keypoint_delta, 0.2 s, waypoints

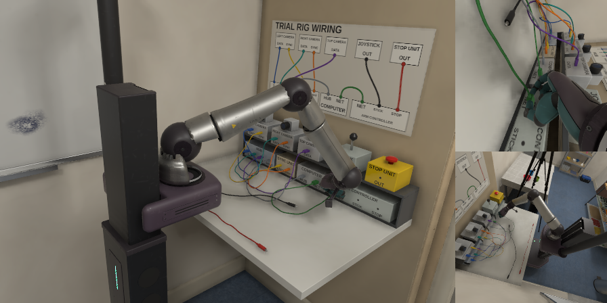R 440 641 1223, 52 73 45, -63 -4 77, 5, tips 17 31 108, 19 58 110, 6 45 62, -10 43 55, -23 42 51. Base. Camera 683, 1 36 93, 100 -4 0

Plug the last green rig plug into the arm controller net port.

R505500504496500506503500497t500509494i503484490m500500500r500499501l501500500 B500500500
